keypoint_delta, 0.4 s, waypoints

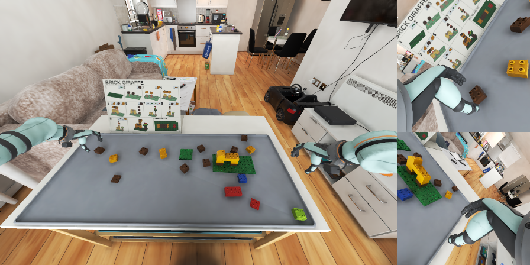R 358 395 271, -1 100 0, -10 0 99, 55, tips 13 6 105, 18 73 106, 3 74 105. L -509 491 437, 0 100 0, -31 0 -95, 56, tips 12 -5 105, 17 -73 105, 4 -73 105. Base. Head 0 31. Camera 553, 0 68 73, 100 0 0

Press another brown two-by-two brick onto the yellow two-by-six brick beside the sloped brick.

R502501500499499504500499495t500500500i500500500m500500500 L502507500501501506497501494t501495500i500505500m500505500
